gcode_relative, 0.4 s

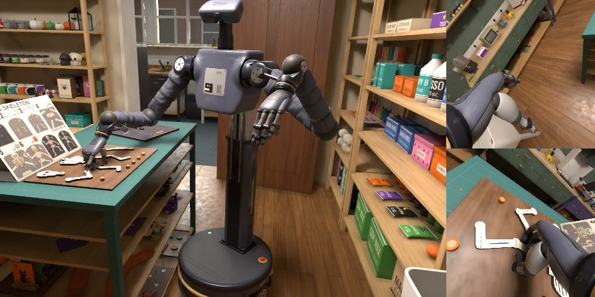R 564 -257 863, 0 0 -100, 96 29 0, 16, tips 17 25 106, 17 69 107, 6 44 74, -10 40 66, -21 39 60. L 408 460 1126, 0 0 -100, -100 0 0, 96, tips 15 12 123, 21 -106 124, 4 -106 125, -13 -107 122, -28 -104 102. Base. Camera 1185 927 1382, -74 -60 -32, -64 77 3

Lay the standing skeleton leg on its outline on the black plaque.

T1 G91 G1 X0.0 Y0.0 Z0.0 A0.0 B0.0 C0.0 S9.4
T1 M100 (thumb) 1.0 4.6 -0.1
T1 M100 (index) 1.1 -4.3 -0.3
